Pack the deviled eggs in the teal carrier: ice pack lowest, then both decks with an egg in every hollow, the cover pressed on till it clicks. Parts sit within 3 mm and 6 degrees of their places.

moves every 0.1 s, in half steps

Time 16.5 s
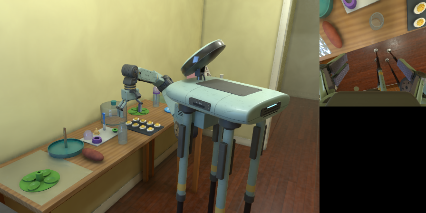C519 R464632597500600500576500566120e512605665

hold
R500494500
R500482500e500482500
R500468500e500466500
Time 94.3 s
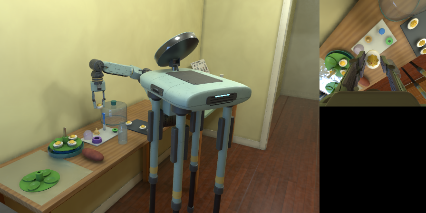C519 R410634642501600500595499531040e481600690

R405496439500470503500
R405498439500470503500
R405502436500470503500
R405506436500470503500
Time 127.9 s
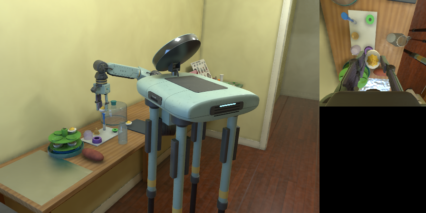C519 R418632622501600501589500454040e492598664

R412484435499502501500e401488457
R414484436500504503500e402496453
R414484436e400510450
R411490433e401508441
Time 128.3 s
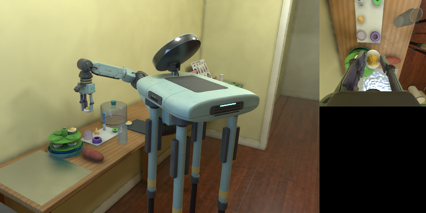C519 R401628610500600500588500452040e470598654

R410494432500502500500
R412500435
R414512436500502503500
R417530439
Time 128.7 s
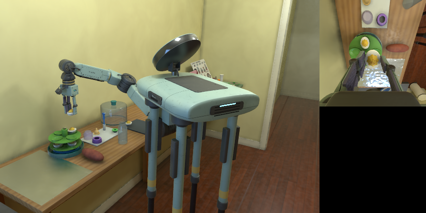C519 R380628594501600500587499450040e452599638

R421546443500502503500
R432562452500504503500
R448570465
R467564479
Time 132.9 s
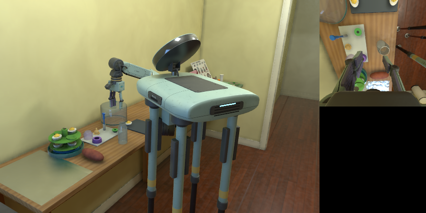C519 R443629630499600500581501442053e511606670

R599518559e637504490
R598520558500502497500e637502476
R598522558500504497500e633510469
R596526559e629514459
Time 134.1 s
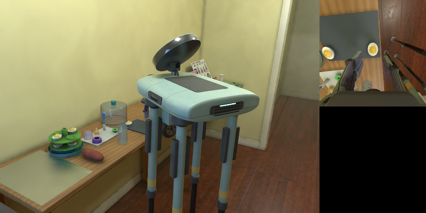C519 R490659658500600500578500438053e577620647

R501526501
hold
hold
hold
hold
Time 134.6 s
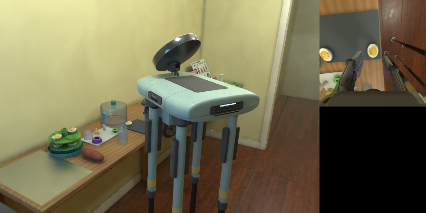C519 R490662658500600500578500438053e577621647

R500516500
R501534501500498500500
R501550501500496500500
R501554501
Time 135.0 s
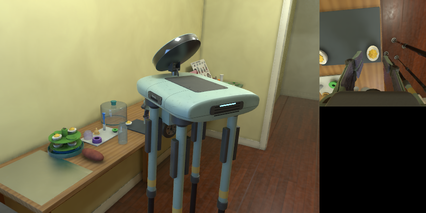C519 R490670659500600500579500439053e578625647

R501550499
R500540500
R500530500
R500524500
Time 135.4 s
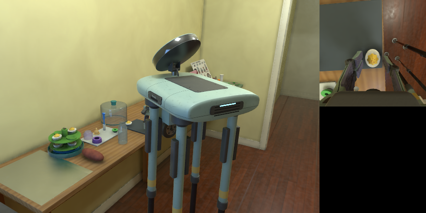C519 R490678658500600500579500439053e579630648

R500512500
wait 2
R500500500
hold
R500500500500500500486
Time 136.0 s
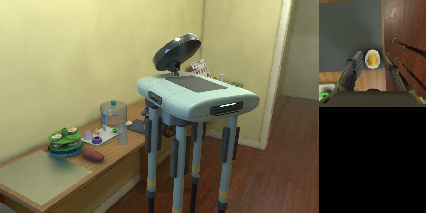C519 R490679658500600500579500439053e579630648

hold
hold
hold
R500500500500500500497
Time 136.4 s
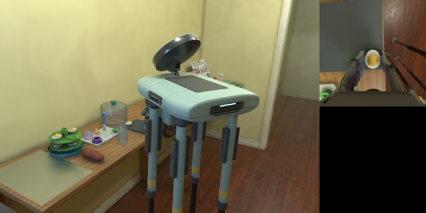C519 R490679658500600500579500439040e579630648

hold
R500488500
R500464500500500500496
R494438497500506500509
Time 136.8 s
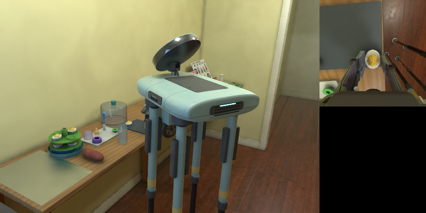C519 R490674658500600500579500439039e579629648

R487414493500518500500
R475404483500526500500
R458406472499528499500e459412504
R441418460499530499500
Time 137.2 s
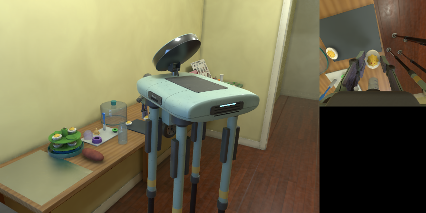C519 R483655654500600500567500425040e573614648

R429430452500530500500
R422442448499530501500e422446532
R417450445499530501500e405478558
R411458442499530501500e391492566
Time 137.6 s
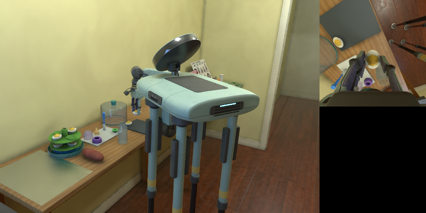C519 R467642643500600500549500413040e557601654

R411466439500530500500e381494559
R411468439500532500500e377490547
R412472441500532500500e380484530
R411474442499530501500e377488521
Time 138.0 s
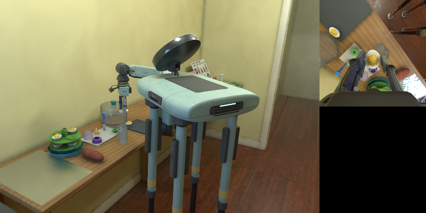C519 R448636630501600500528500404040e530598664

R411474439500530503500e371500518
R408476439500530503500e371496504
R408478439500530500500e373498491
R411478439500530500500e374504484
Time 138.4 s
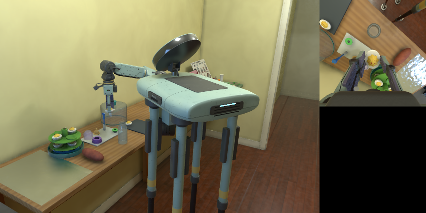C519 R428631617501600500506500400040e503597665

R408480439500530503500e384496472
R410486441500530503500e394496465
R407488438500530503500e395496455
R408496439501530501500e395506452
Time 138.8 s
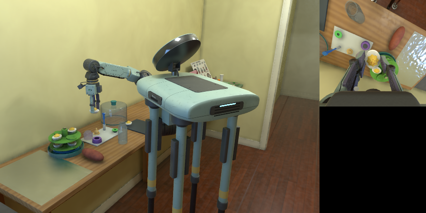C519 R409628604501600500484500401040e479597658

R407504438500530500500e404506446
R410518441499530501500e419502445
R414534445500530503500e431506448
R424552452500530503500e431534462
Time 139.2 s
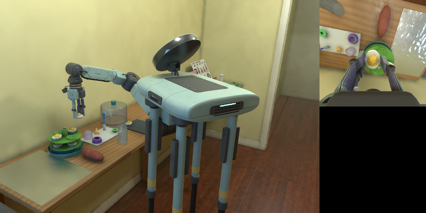C519 R390632591501600500463501407040e459598645

R436566462500528503500e441544474
R453570473500524503500e460538486
R475556486500518503500
R492536494499510501500
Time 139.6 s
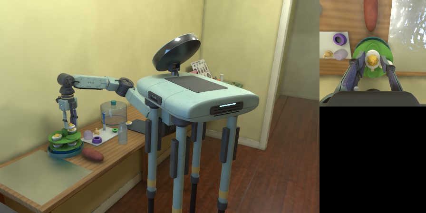C519 R382644586500600500449500414040e450605641

R499516501
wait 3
R500500500
hold
hold
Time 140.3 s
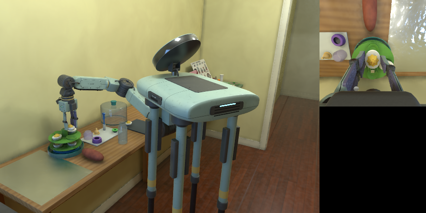C519 R382646586500600500448500415040e450606642

R500520500
R500538500
R500548500
R500544500500500500500
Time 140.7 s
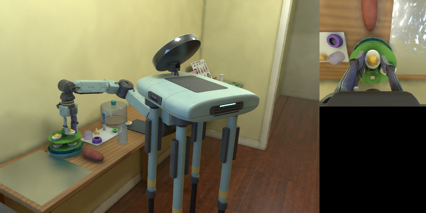C519 R382654586500600500448500415040e450609643

R500536500
R500526500500500500510
R500514500500500500509
hold
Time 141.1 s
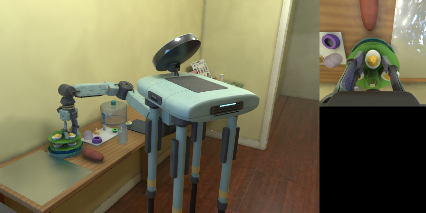C519 R382658586500600500448500415050e449611644

hold
hold
hold
hold
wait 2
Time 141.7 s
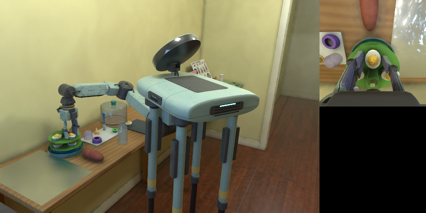C519 R382658586500600500448500415049e450611644

R500476500
R500448500500502500500
R506418506500512500500
R514406517499522501500
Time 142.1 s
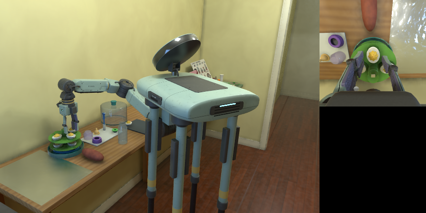C519 R382648587500600500445500417049e451606643

R530408535499526501500
R545418557499530501500
R555436572499530501500
R562454579499530501500
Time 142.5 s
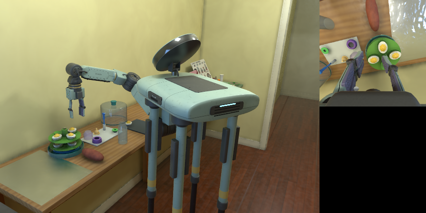C519 R391631597498600499429498430049e462598648

R568468585497530500500e583490552
R569476586497530500500e585500551
R569484589499530501500e589502547
R569488589500530500500e592502541
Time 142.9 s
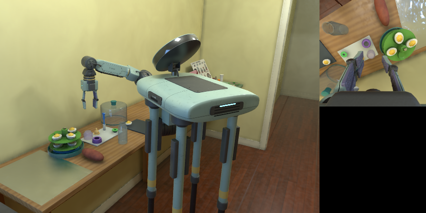C519 R405625615496600498415495447049e481596658

R571488591500530500500e593504537
R571490591499530501500
R571492593499532501500
R569492592500532500500
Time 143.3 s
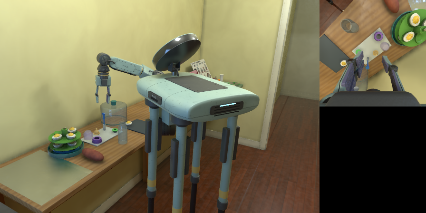C519 R420623635494600498406493468049e502598665

R568496591500530500500
R568502593500530500500e581522513
R564512592499530501500
R564522592500530503500
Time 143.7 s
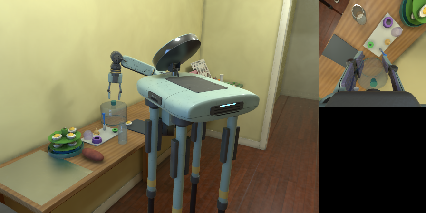C519 R435623654492600499401492490049e520602668

R561530589501530501500
R558540586501530501500
R557554585501530501500
R551564576501530501500
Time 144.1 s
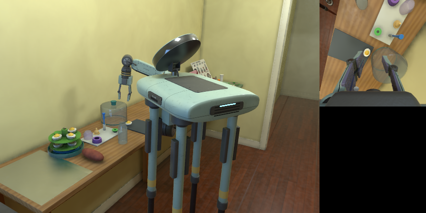C519 R447632673490599501401490512049e535609668

R538576558501530501500e548546503
R528588542501530501500
R514596523501528501500
R504594510501526501500
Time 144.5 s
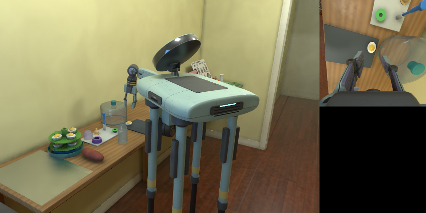C519 R453650682489599504406489533049e545618669

R501576501501520501500
R500552500501512501500
R501526499500506500500
R500508500
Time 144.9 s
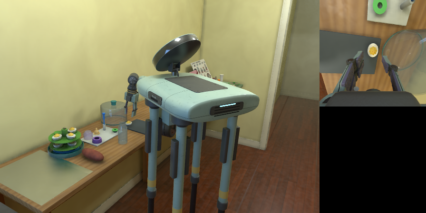C519 R454662683489599505410488542049e547623669

hold
hold
hold
R497516500500504500500
R494534500500506500500
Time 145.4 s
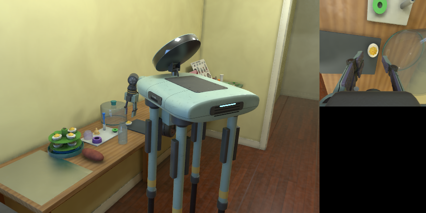C519 R453663683489599505411488544049e547623669

R492550500500506500500
R493554501500506500500e497530508
R494548503
R496540501
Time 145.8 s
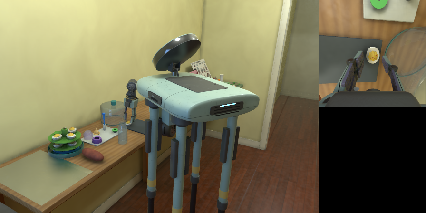C519 R452674683490599506412488547049e547628670

R496532501
R497522500
R499512501
hold
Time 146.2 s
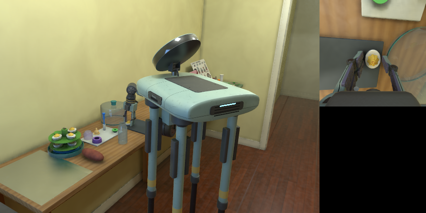C519 R451679683490599506412488547049e547631671

R500500500
hold
R500500500500502500490
hold
hold
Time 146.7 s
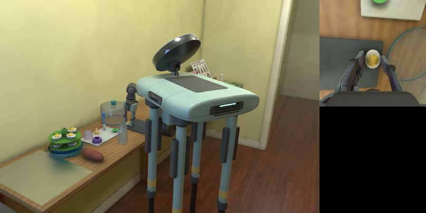C519 R451679683490599506413488548040e547630671

hold
R500496500500500500497
R500476500
R501452499500496500500
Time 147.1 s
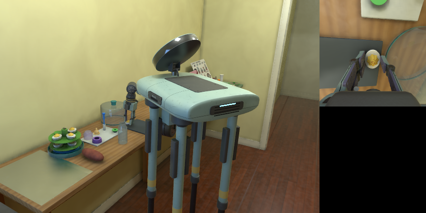C519 R451676683490599506413488547039e547630671

R510428487500488500496
R517416472500478500509
R517410452500472500490
R510410436499468499509
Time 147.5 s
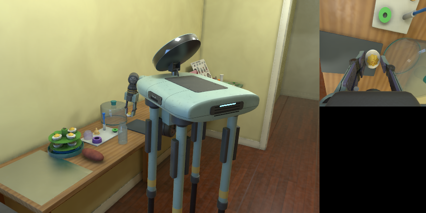C519 R454658676488599505406488532040e548622668

R492418429497468497500e477466500
R472426424497468497500e456464507
R451436422499468499500e435462511
R435444426500470497500e421460511
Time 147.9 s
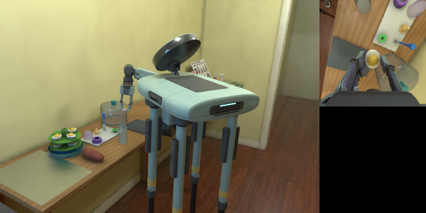C519 R447643660489599501401489510040e540614669

R424452429499468499500
R415458432499468499500
R412464435500468500500
R412468438500470500500
